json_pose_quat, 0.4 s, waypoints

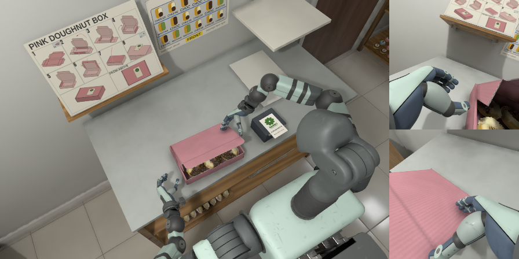R 477 -67 953, -58 53 -62, 81 29 -51, 81, tips 13 -17 100, 18 95 101, 3 95 103, -9 96 98. L 433 251 908, 61 -71 -35, -77 -63 -6, 40, tips 13 -13 104, 18 -66 105, 3 -66 105, -10 -66 102. Base. Camera 7 291 1987, 47 -19 -86, -48 -88 -7
{"right": {"position": [0.477, -0.067, 0.953], "rotation": [0.435, -0.597, -0.674, -0.006], "gripper": 0.081, "thumb": [0.013, -0.017, 0.100], "index": [0.018, 0.095, 0.101], "middle": [0.003, 0.095, 0.103], "ring": [-0.009, 0.096, 0.098]}, "left": {"position": [0.433, 0.251, 0.908], "rotation": [0.220, 0.734, -0.367, 0.528], "gripper": 0.040, "thumb": [0.013, -0.013, 0.104], "index": [0.018, -0.066, 0.105], "middle": [0.003, -0.066, 0.105], "ring": [-0.010, -0.066, 0.102]}, "base": [0.000, 0.000, 0.000]}

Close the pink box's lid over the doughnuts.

{"right": {"position": [0.471, -0.070, 0.945], "rotation": [0.388, -0.567, -0.726, 0.027], "index": [0.017, 0.094, 0.101], "ring": [-0.012, 0.095, 0.099]}, "left": {"position": [0.455, 0.268, 0.912], "rotation": [0.240, 0.721, -0.481, 0.438], "thumb": [0.013, -0.014, 0.104], "index": [0.017, -0.065, 0.105], "middle": [0.003, -0.065, 0.105], "ring": [-0.010, -0.065, 0.102]}}
